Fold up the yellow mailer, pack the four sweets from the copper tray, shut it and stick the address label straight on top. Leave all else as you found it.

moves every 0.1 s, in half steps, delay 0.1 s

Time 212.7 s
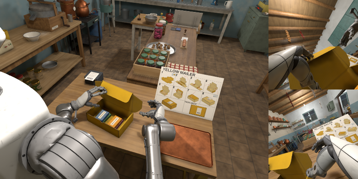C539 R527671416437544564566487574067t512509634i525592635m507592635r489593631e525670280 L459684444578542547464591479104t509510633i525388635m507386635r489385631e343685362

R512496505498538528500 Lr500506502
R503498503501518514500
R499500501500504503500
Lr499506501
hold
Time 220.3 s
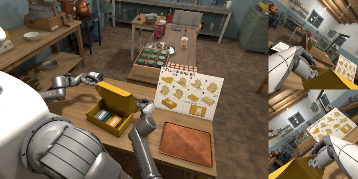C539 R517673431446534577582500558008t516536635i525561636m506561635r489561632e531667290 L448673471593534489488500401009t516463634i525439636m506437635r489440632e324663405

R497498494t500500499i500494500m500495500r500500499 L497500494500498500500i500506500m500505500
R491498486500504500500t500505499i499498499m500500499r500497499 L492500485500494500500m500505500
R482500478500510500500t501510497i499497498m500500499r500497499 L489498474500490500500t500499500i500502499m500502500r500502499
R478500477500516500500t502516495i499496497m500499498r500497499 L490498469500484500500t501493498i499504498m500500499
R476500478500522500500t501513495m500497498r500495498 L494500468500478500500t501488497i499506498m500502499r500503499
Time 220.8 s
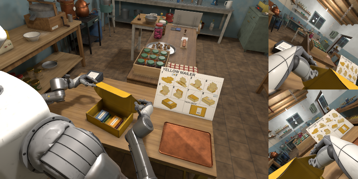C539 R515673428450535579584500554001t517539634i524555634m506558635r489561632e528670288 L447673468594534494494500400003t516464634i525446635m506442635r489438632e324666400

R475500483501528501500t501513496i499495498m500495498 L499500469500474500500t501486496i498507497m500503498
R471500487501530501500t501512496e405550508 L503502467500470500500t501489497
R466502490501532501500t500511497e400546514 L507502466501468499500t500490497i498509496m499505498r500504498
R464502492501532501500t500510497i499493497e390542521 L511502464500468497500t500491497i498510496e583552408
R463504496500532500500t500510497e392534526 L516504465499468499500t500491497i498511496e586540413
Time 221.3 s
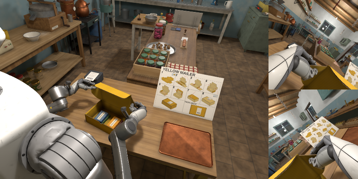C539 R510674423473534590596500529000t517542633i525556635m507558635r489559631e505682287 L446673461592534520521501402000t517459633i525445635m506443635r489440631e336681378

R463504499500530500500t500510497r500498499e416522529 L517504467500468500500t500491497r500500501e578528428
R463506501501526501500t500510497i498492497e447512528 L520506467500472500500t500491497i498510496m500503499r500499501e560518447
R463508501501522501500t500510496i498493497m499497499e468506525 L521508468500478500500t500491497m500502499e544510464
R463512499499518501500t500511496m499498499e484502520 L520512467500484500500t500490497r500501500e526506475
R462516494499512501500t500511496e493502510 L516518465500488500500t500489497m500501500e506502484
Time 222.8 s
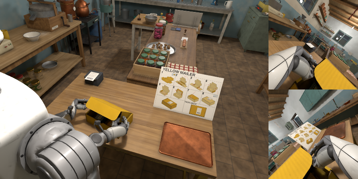C539 R492691409503533594600499497003t517541634i526562636m506560636r489556630e479687280 L442691439581533548550500414003t517460634i526439637m506442635r489443630e344685346

R496504504 L507504498t501488496r500499500
Lt501488496m500503499r500500501
Rt501508497i498492497m500497498 Lt501488496
R497504503t500502500i499498500m500499500 Lt501488496
R497508500t500499500i500501500m500501500 Lt501488496r500502499
R494516495r500501500 Lt501488496
R491520486t500499500m500501500r500502500 Lt501488496
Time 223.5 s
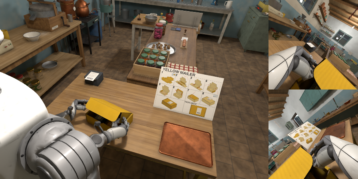C539 R492692409502534594600500498006t517540634i526564637m507561636r489556630e479687279 L442691439581534547550500414003t517460634i526439637m506442635r489443631e344685345

R486516474t500499500i500499499m500501500r500502500 Lt501488495i497514495
R482510464t499496500i499501499m500504500r500504500 Lt501487495
R483506457t499492500i499505498m500508499r500506500 Lt501487495
R499504450t498489500i498508498m500510499r500514501 Lt501488496
R542502443499498499500t498488500i498510498m500510499r500520501e539480443 Lt501487496
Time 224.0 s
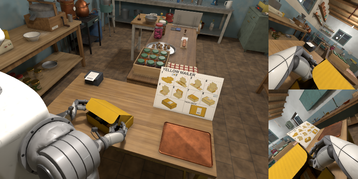C539 R489695402501534594600500499016t516536634i526569636m507566636r489561630e477686271 L443692439582534547549500413001t517459633i527441637m506443635r489444630e344685345

R575488442494494495500t498488500i499510500m500510500r500517501e571470438 Lt501487496
R580464451485484486500t498489500i500509501m500510500r500511500e593462444 Lt501487496m500501500
R567444469476474478500t498489500i500508501m500511500r500508500e610456460 Lt501487496
R544442491471470479500t498489500i500509500m500511500r500509500e619458492 Lt501487495
R524450509465468482500t498489500i500510500m500511500r500510500e621460522 Lt501487495
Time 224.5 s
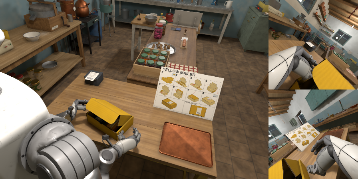C539 R504689389494544589599491512050t513517634i525584636m507583635r489584631e497677257 L443691439582534546549500413001t517459634i527441637m506443635r489444630e344685345

R508460521463468485500t498489500i500511500m500510500r500511500e619460550 Lt501487495
R500466527460468487500t498489500i500510500m500510500r500511500e616458572 Lt501487496
R496472531459470489500t498489500i500510500m500511500r500510500e607454588 Lt501487496m500501499
R493472531457470490500t499492500i500509500m500509500r500509500 Lt501487495
R491474533456468489500m500506500 Lt501487495
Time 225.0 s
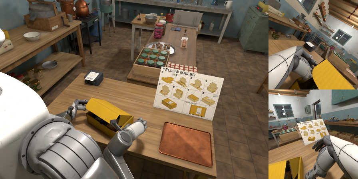C539 R507680393478574564589488545085t510499634i525601636m507600635r489601631e529665271 L443692439582534546549500413001t517459634i527441637m506443635r489444630e344685345

R490474534456468489500t500500499
R490474534456470492500t500501500
R490474534456470492500
R490474534457468490500
R486476536457468490500
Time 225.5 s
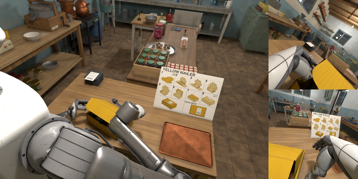C539 R505674401473594521571505570094t510496634i525606636m507606635r489607631e548650302 L443692439582534546549500413001t517459633i527441637m506442635r489444630e344685345

R482478538457470490500
R472480542460472493500
R450484552464476494500e480456625
R427492558474482495500e470450627
R413500559487490496500e458464611
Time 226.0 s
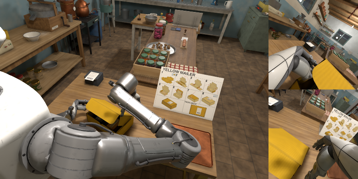C539 R498670411480595477551530581094t510496634i525606636m507606635r489607631e550635335 L443692439582534546549500413001t517459633i527441637m506442635r489444630e344685345

R414510552e448494583
R431528537e451516553
R451542523
R475540512
R490530505
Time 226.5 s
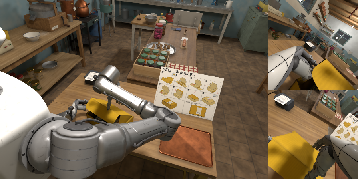C539 R479675424483594470548534581094t510496634i525606636m507606635r489607631e537633355 L443692439582534546549500413001t517459633i527441637m506443635r489444630e344685345

R496516499 Lt502487495m500500501
hold
R499498499
hold
hold
R496498478504510498500 L499502499t502488496i497511496m500501499
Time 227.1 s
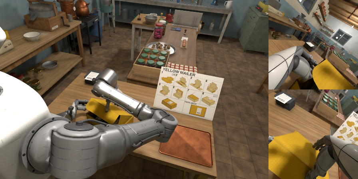C539 R477679425483594471548534581094t510496634i525606636m507606635r489607631e536636355 L443692439582534546549500413002t517459633i527441637m506442636r489444630e344685345

R494498459507518495500 L497504497t501495499i498505499
R496504469 L491510492t500501500i500499500m500499500
R498512490 L487518488r500499500
R499516499 L481516480i500499500m500499501
R499514499 L473510470t500500499i501495501m500498501r500498500
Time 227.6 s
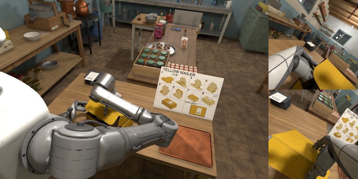C539 R476681419483595476555530578094t510496634i525606636m507606635r489607631e536639352 L441694438582534546549500413004t517462634i526441637m506442636r489444630e342685344

R497508497501500499500 L468504467t500500499i500496500m500497500r500497500
R497504497504500498500 L458502475t499504499i500491499m500494499r500493500e458482480
R499504499506500497500 L430496511501502501500t499509500i500486498m500490499r500490501e437476507
R499506499506500497500t500501500 L407486548503508508500t498512501i499486499m500488500r500487501e427472517
R499510499507500495500 L413458559508522521500t498512501i499488499m500488500r500486501e401462563
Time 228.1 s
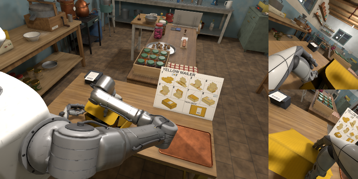C539 R476683419484596477555528578095t510495634i525606636m507606635r489607631e536640351 L430695433582535546549501413017t516468633i526435636m506435635r489436630e331680338

R498514496510500493500 L436436552514532535500t498511501i499491500m500489500r500488500e376442620
R498518496512500490500t500502500 L465446535523532543500t499509500i500492500m500491500r500490500e399436624
R500522497515500489500 L487466520530526547500t499505500e436446599
R503524500515502489500 L496480510533522547500t500501500i500497500e461458581
R506524500514500491500 L500486506533520547500t500499500e470462571
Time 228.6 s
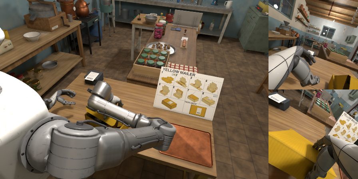C539 R476687420491599487557516581096t509494633i525606636m507607635r489607631e535643349 L414685445577555533521528406049t513483634i525418636m506418636r489418631e306666363

R504522501512500492500t501504501 L502488504533520547500t500498500r500499500e479462567
R504522501510500493500m500499500 L502490504534520548500t500498500e483462566
R503520500508500494500t501505501 L502492504536520547500e486462563
R501518499508500494500t501506501 L502494504534520545500e490462561
R501518496511500494500 L502494504533520547500
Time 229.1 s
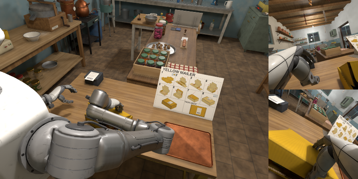C539 R477693421499600497558503582097t509493633i525606636m507607635r489607631e534646348 L414683448554573542483558420048t513481634i525417636m506418636r489417631e299655381

R500520494511500494500t501507502i500499500 L505494507530518544500
R498518490510500493500 L504496522519508526500
R495516487508502494500t501508502m500498501 L503498538506498508500
R491508481500502500500e497506497 L502500545500492500500e517504526
R486502474489500509500t501507501m499495501 L503500544501490499500
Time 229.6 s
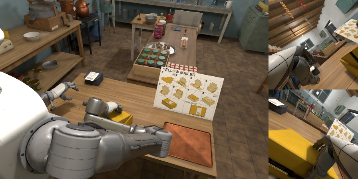C539 R476696420506600508558490581097t510495634i525608635m507609635r489607631e532649345 L413682454536576554457565437048t513481634i525417636m506418636r489417631e299649393

R486502476482500513500t500505501i500494502m499496501r500497500 L503500544501490499500
R489506482478500515500t500510501i499490502m500493501r500495500 L503498544500490500500
R492510485479500514500t500517501i499485502m500490501 L503500544500490500500
R494516486483500512500t500526501i499480503m500485502 L503500544503490500500e521508522
R494522486486500509500t500524501m500484502 L502500545503490500500
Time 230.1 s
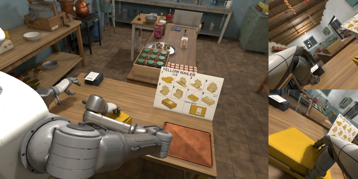C539 R473696416498600497558504581096t510500635i525609635m507616634r489604631e533649345 L414683467532576557464565433048t513481634i525417636m506418636r489417631e305652398

R494530486486500509500t500520501i499482503m500484502 L503498544500490500500
R494534489t500518500i499482503 L503498544500492500500
R495534490t500522500i499479503m500482503 L503500547503492500500
R497532492t500524500i499478503m500481503 L505500548503490500500
R500522492483496512500t500524500 L505502545500490500500e525506523
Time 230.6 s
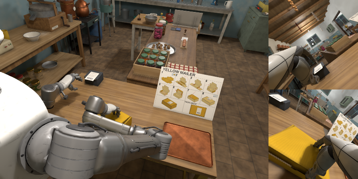C539 R473697415498600497558503581096t511503635i524611634m506619633r489606631e532650345 L414683480527575561470566431048t513481634i525417636m506417636r489417631e311654403

R509486490482486513500t500525499e527472498 L505502545500490500500e524502525
R522452488481474512500t500527499i500476503m500480503e551448495 L503502547500490500500
R542454487485460511500t500524499e568436476 L503502544501492499500
R552472485489448509500t500518496i500479498m500483499r500496500e577430454 L506504541503494500500
R557482485492442509500t501514496i500480498m500484499r500493500 L507512537501494501500
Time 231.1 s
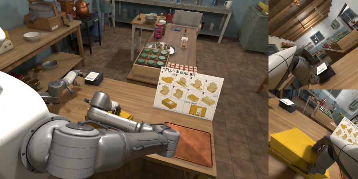C539 R477690413496600491542510590064t513518636i524596637m506600636r489603631e541642342 L414685494522575563476566429048t513481634i525417636m506417636r489417631e318656409

R559484486493442507500t500507497i500487498m500489499r500490500 L508520535
R559486486496442507500t499503499m500495500r500490500 L508526535500498500500
R558486488497442506500t499500500i500497500m500497500r500489500 L510528534
R556484486497442506500t498490502i500505501m500499501 L508526527
R556484486499442507500t498485501i500509501m500504501r500499500 L506522520
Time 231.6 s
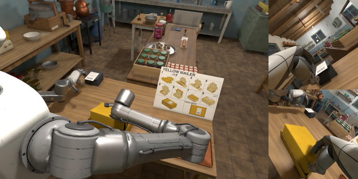C539 R492686410497599485489515598039t515526633i524579635m506584635r489588631e558623328 L417691505520575564478566429048t513481634i525417636m506417636r489417631e325659412

R556484486500442506500t498486500i500511500m500508500r500506500 L503514514
R552484488499446504500t498489500i500511500m500510500r500510500 L503510508
R531488493499466504500t499491500i500510500m500510500r500511500e509446505
R511492500t498491500i500510500m500510500r500511500e503474506
R501496499t498490500i500510500m500511500r500510500
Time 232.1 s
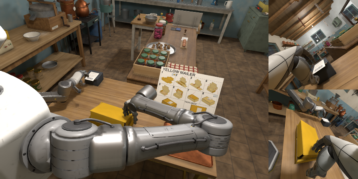C539 R505683407501599484444514582071t511507634i525595636m506594636r489595631e564604324 L418695509520575564478567429048t513481634i525417636m506417636r489417631e329661412

Rt499492500i500508500m500509500r500508500
Rm500505500
hold
R490496502499496499500
R473492505497490497500
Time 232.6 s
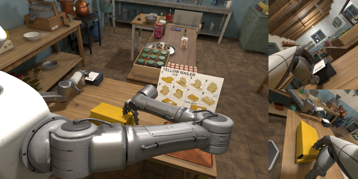C539 R505683407501599483444514581093t510496634i525606636m506606636r489607632e564603324 L418695508520575564478567429048t513481634i525417636m506417636r489417631e329661412

R455490510494484495500
R441488514491478492500
R437496510491474492500
R438510502494476495500
R453522495497484497500
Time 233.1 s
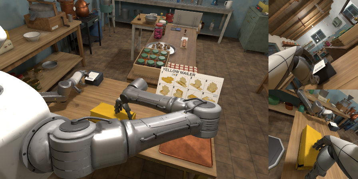C539 R493681410509597478432522570093t510496634i525606636m506606636r489607632e560602338 L418695509520575564478567429048t513481634i525417636m506417636r489417631e329661412

R478528488501492501500
R495528485504498504500
R499530483506500505500
R499534483506500505500i501501500
R499534486505500507500
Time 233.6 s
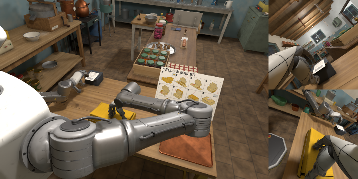C539 R487688408510598480426520565094t510496634i524606636m506606636r489607632e558608340 L418695508520575564478567429048t513481634i525417636m506417636r489417631e329661412

R500534489505500507500i502500500
R500536492504500504500i501500500
R500532494m501500500e497518497
R501524496i499500500e496510504
R500514497500500500500e497506503
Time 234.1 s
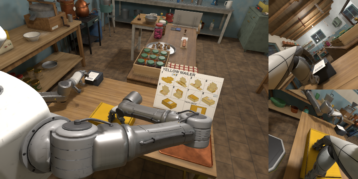C539 R486698406505599484426514565094t510496634i526607636m506606635r489607632e558615336 L418695508520575564478567429048t513481634i525417636m506417636r489417631e329661412

hold
hold
Rm501502501
hold
Rm501503502
Rm500503502
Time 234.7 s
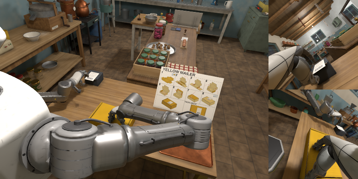C539 R486698406504599486426512566093t510496634i525607636m507605634r489607632e558616335 L418695508520575564478567429048t513481634i525417636m506417636r489417631e329661412

R500502494
R500492494
R511468500m500504501
R530434506m500501500
R554430515m500499499
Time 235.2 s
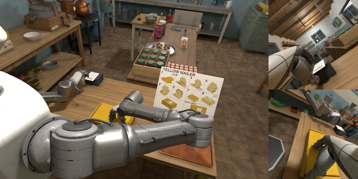C539 R488694407505599485426514565095t510496634i525607636m507608636r489607632e559613335 L418695509520575564478567429048t513481634i525417636m506417636r489417631e329661412

R580454522m500498499
R596472529
R602478531
R577484522
R536492508
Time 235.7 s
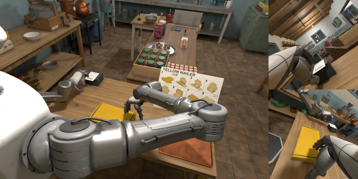C539 R512683414504599484426514565094t510496634i525607636m507606635r489607632e562599332 L418695509520575564478567429048t513481634i525417636m506417636r489417631e329661412

hold
hold
R497498497 L499498499
hold
L501502501t500498500i500503500m500502500r500502500e507496507
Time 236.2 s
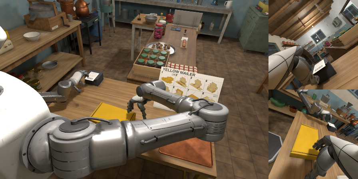C539 R514683414505599484426514565094t510496634i525607636m507606635r489607632e563598331 L418695509520575564478567429048t513481634i525417636m506417636r489417631e329661412

L505514515t501495500i500506500m500506500r500505500e520502511
L510528531t501495500i500506500r500505500e536508514
L514528543t501495500i500506500m500506500r500505500e545506522
L516520547t501496500i500506500m500506500r500505500e546502526
L513510539t501496500i500506500m500506500r500505500e539500522
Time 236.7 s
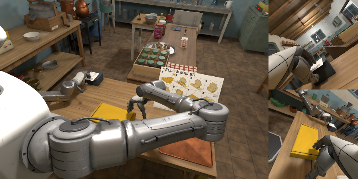C539 R514683414505599484426514565094t510496634i525607636m507606635r489607632e563598332 L420701515520575564478567429036t514476634i525424636m506424636r489422631e335662415

L510500525t501496500i500506500m500506500r500505500e528498517
L503496511t501496500i500506500m500506500r500505500
L499496501t501496500i500506500m500506500r500505500
Lt501496500i500506500m500506500r500505500
Lt501496500i500506500m500506500r500505500
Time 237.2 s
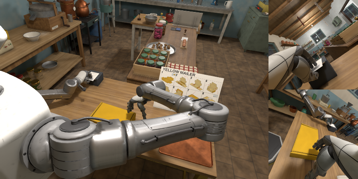C539 R514683414505599484426514565094t510496634i525607636m507606635r489607632e563598331 L422702522520575564478567429018t515469634i525435636m506435636r489431631e340661419

Lt501495500i500507499m500506499r500505500
Lt501495500i500507499m500506499r500505500
Lt501495500i500505500m500505500r500505500
Lt500498500i499500500m500501500r500506500
Lt501493498i499502499m500501499r500508500
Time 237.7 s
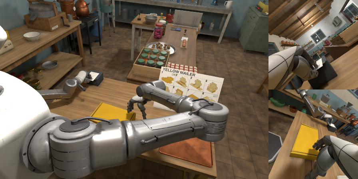C539 R514683414505599484426514565094t510496634i525607636m507606635r489607632e563598331 L422702522520575564478567429007t516465635i525443636m507441636r489440631e340661419

Lt501488496i499504497m500503497
Lt501488495i499506497m500504497
L498488496t501488496i499507497m499507497r500502499
L498472490t500489497i499506498m499506498r500503499
L496436472t500491498r500504498
